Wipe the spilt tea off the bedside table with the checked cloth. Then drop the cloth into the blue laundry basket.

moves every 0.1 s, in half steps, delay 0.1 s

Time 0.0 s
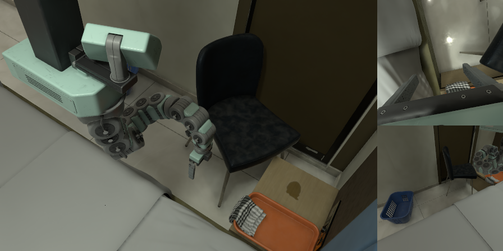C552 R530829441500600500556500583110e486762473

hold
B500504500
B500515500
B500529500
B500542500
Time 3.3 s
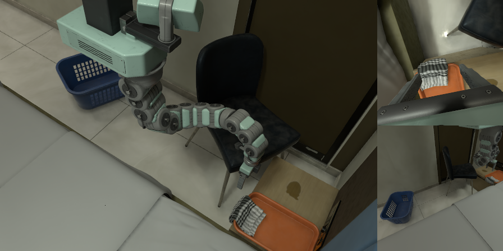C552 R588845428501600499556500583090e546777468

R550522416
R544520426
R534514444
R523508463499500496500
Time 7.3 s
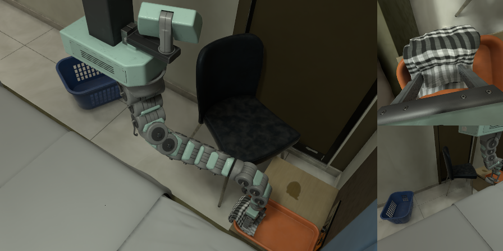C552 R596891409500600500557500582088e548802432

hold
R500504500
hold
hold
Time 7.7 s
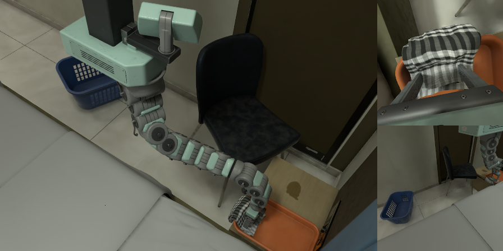C552 R596892409500600500557500582088e548802431

R500506500
R500510500
hold
hold
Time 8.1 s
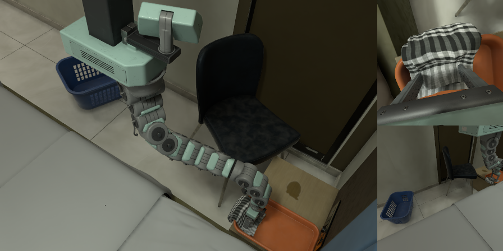C552 R597892409500600500557500582088e548802431

hold
R498506500
R498504500500500502490
R498504500500500502490
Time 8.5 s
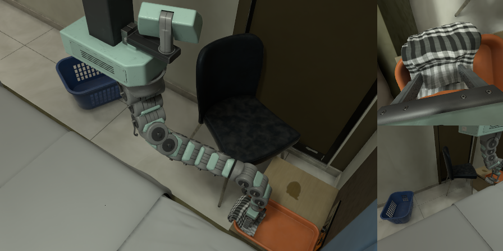C552 R597892409500600500557500582088e549802430

R498504500498500500490
R498504500498500500490
R498506502500500500490
R498504500500500500490
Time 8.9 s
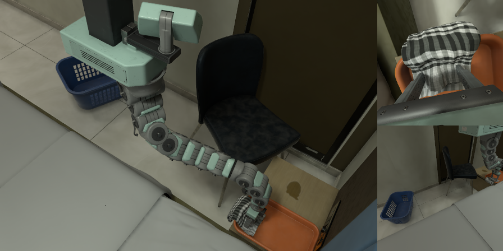C552 R597892408500600500557500582078e549802430

R496504503500500500490
R496506503500498502490
R498506502500498502490
R498504502500500500490
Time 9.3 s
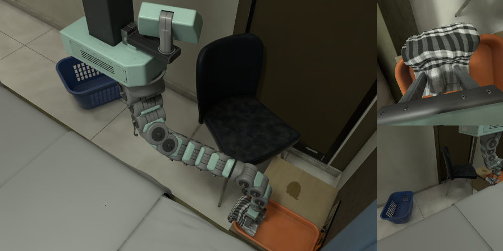C552 R597892409500600500556500583060e549802430

R496504503498500500490
R496506501498500500490
R498506500500500502490
R496504501500500502490
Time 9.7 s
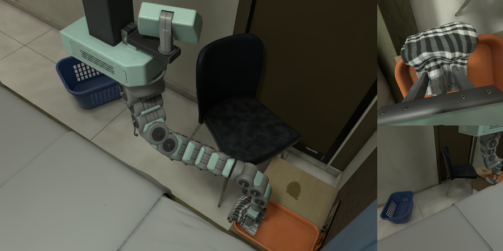C552 R597892409500600500557500582049e549802431

R496504499500500500490
R496506501500500500490
R496506501500500500490
R496504501500500502490
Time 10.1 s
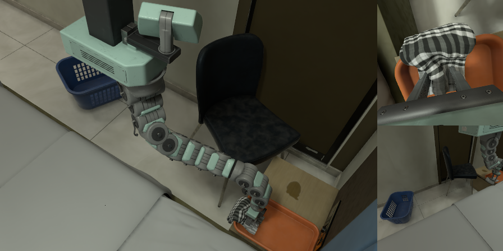C552 R597892408500600500557500582045e548802431

R496504503500500502490
R498504500498500500490
R498506500498500500490
R498506502500500500490
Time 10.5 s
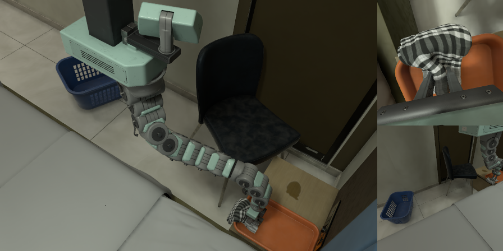C552 R597892409500600499557500582026e549802431

R498504500500500500490
R496506501500500500490
R496506503500498502492
R496506503500498502494
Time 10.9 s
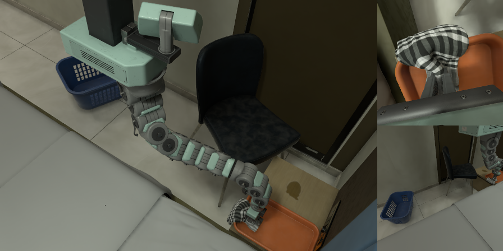C552 R597892408500600500557500582011e549802431

R496506501500500500494
R496508503500500500495
R496508503500500500495
hold
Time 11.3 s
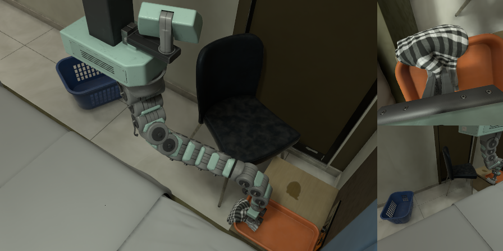C552 R597891408500600500557500582009e549802431

hold
R496494503
R496476503
R498452502
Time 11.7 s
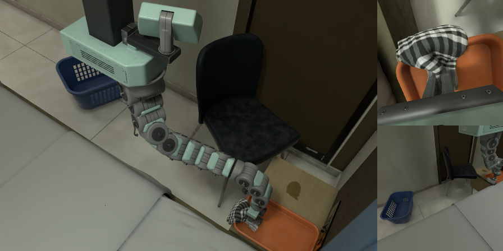C552 R597888409501600500557500582008e549801432

R500430500
R504416499498500498500
R507406496495500495500
R516408491489500488500
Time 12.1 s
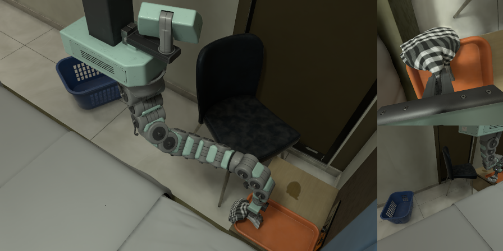C552 R598870408504600497557500582008e549795440

R520418488487500484500
R516438491489500486500
R511460494492500489500
R505480493
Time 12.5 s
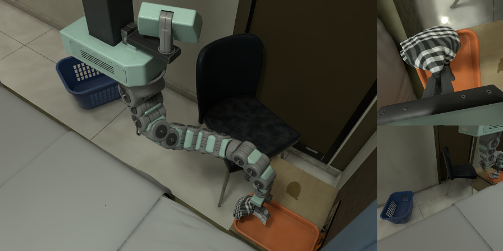C552 R600859406513599491557500582008e549791448

R502494498
hold
hold
hold
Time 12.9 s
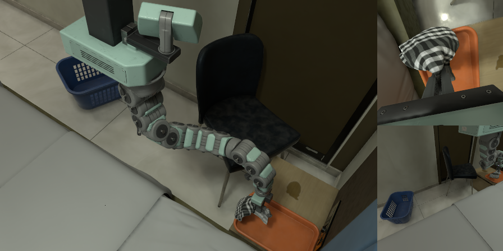C552 R601859406514599490557500582008e549791449

B500502500
B500509500
B500521500
B500533500
